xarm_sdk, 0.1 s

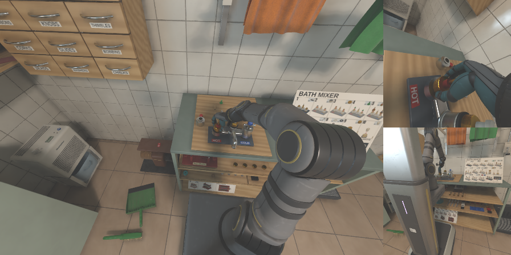R 489 74 851, 0 0 -100, 77 64 0, 34, tips 13 15 105, 17 62 105, 3 62 105. Base. Camera 15 165 1406, 63 6 -77, 9 -100 0
arm.set_servo_cartesian([488.5, 73.5, 850.5, -179.9, 0.0, 129.5])
arm.set_gripper_position(362)
arm.move_thumb(12.7, 15.1, 104.6)
arm.move_index(17.4, 62.1, 105.2)
arm.move_middle(3.4, 62.0, 104.7)
base.move(0.0, 0.0, 0.0)

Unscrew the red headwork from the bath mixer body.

arm.set_servo_cartesian([488.5, 74.1, 850.6, -179.9, 0.0, 134.8])
arm.set_gripper_position(198)
arm.move_thumb(15.8, 47.9, 93.3)
arm.move_index(17.0, 41.7, 98.9)
arm.move_middle(3.8, 51.7, 101.9)
base.move(0.1, 0.1, 0.0)
